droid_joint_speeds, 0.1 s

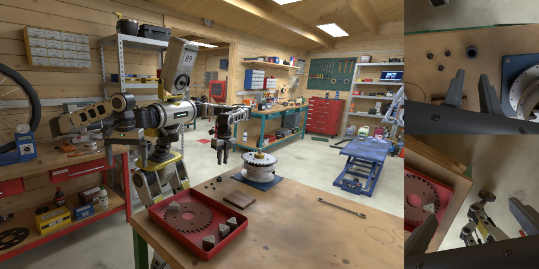R joints 97 107 -72 125 -77 111 80, 239 -437 212, 0 0 -100, -86 -51 0, 110. L joints 91 16 -90 104 -89 91 60, 372 1 110, -1 1 -100, 46 89 0, 23. Torso joints 418. Base. Camera 826 -851 500, -54 80 -26, 82 57 3

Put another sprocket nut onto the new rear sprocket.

[0.00, 0.00, 0.00, 0.00, 0.00, 0.00, 0.00, 0.00, -0.14, -0.31, -0.12, -0.03, -0.22, -0.15, 2.37, 0.80, 0.000, 0.000, 0.000, 0.00]
